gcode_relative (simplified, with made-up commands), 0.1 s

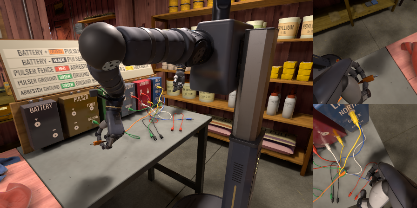R 407 -189 194, -27 83 -48, 29 -41 -87, 16, tips 17 25 106, 17 69 108, 7 43 74, -10 41 66, -22 39 59. L 285 474 121, 49 38 -79, 87 -9 49, 1, tips 18 -34 106, 19 -56 108, 7 -45 63, -10 -43 56, -22 -42 51. Base. Camera -259 781 471, 61 -72 -31, -77 -64 -2

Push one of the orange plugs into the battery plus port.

T1 G91 G1 X0.0 Y0.0 Z0.0 A0.0 B0.0 C0.0 S17.1
T2 G91 G1 X0.0 Y0.0 Z0.0 A0.0 B0.0 C0.0 S0.0
